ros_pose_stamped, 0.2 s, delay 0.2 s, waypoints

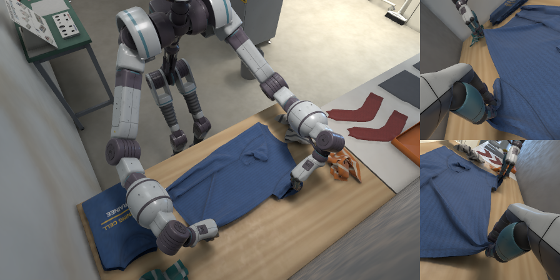R 809 -360 880, 0 0 -100, 24 97 0, 0, tips 18 51 153, 26 68 156, 5 60 154. L 856 114 882, 11 2 -99, -9 100 1, 0, tips 21 -47 154, 29 -65 155, 5 -61 155. Base. Camera 1043 -495 1971, -46 32 -83, 57 82 0
right_pose: {position: {x: 0.8087, y: -0.3598, z: 0.8801}, orientation: {x: 0.120, y: 0.993, z: 0.001, w: 0.001}}
right_gripper: {position: 0.0000}
right_thumb: {thumb_x: 0.0177, thumb_y: 0.0506, thumb_z: 0.1533}
right_index: {index_x: 0.0263, index_y: 0.0684, index_z: 0.1556}
right_middle: {middle_x: 0.0048, middle_y: 0.0602, middle_z: 0.1539}
left_pose: {position: {x: 0.8559, y: 0.1144, z: 0.8825}, orientation: {x: -0.046, y: 0.997, z: 0.005, w: 0.054}}
left_gripper: {position: 0.0000}
left_thumb: {thumb_x: 0.0206, thumb_y: -0.0473, thumb_z: 0.1538}
left_index: {index_x: 0.0294, index_y: -0.0650, index_z: 0.1555}
left_middle: {middle_x: 0.0051, middle_y: -0.0610, middle_z: 0.1548}
base: {forward: 0.0000, left: 0.0000, turn_left: 0.000}

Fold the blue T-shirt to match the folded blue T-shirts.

right_pose: {position: {x: 0.8193, y: -0.3643, z: 0.9097}, orientation: {x: 0.088, y: 0.996, z: 0.001, w: 0.001}}
right_gripper: {position: 0.0001}
right_thumb: {thumb_x: 0.0252, thumb_y: 0.0805, thumb_z: 0.1408}
right_index: {index_x: 0.0286, index_y: 0.0467, index_z: 0.1468}
right_middle: {middle_x: 0.0068, middle_y: 0.0507, middle_z: 0.1488}
left_pose: {position: {x: 0.8558, y: 0.1144, z: 0.8830}, orientation: {x: -0.047, y: 0.997, z: 0.003, w: 0.053}}
left_thumb: {thumb_x: 0.0244, thumb_y: -0.0788, thumb_z: 0.1409}
left_index: {index_x: 0.0286, index_y: -0.0423, index_z: 0.1455}
left_middle: {middle_x: 0.0068, middle_y: -0.0514, middle_z: 0.1493}
base: {forward: -0.0006, left: 0.0000, turn_left: 0.000}
